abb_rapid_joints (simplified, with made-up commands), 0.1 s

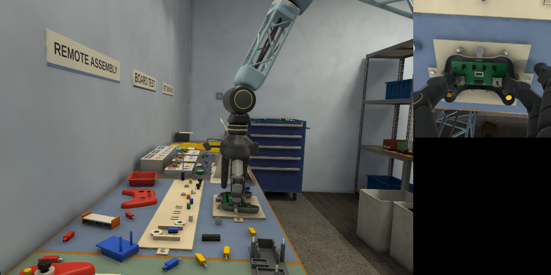R joints 66 53 26 114 -49 26 104, 478 -404 848, 1 3 -100, -29 -96 -3, 81, tips 0 -59 177, 30 95 176, 0 45 176, -30 95 176. Torso joints 615. Camera 775 347 1103, -26 -96 -11, -97 26 3
MoveAbsJ [66.4,52.7,26.4,113.7,-49.1,25.6,103.8], v10, fine, tool0;
g_MoveTo 81.0;
Set_thumb [0.0,-59.3,177.0];
Set_index [30.3,94.9,175.9];
Set_middle [0.0,45.0,176.5];
Set_ring [-30.3,94.8,175.9];
Set_torso [614.9];

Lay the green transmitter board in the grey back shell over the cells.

MoveAbsJ [65.6,52.8,25.9,113.8,-49.4,25.3,104.4], v40, fine, tool0;
g_MoveTo 91.4;
Set_thumb [0.0,-71.3,177.0];
Set_index [30.3,94.5,176.1];
Set_middle [0.0,44.0,175.6];
Set_ring [-30.3,95.7,175.9];
